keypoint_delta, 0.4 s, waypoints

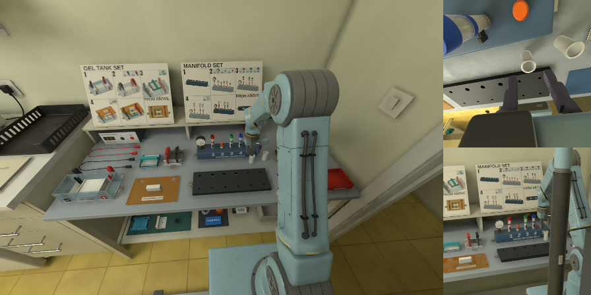R 131 542 534, 0 100 0, 100 0 8, 41. Base. Head -4 44. Camera 636, 0 70 72, 100 0 0

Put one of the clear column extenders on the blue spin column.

R500506500500499500500499500 B500500500
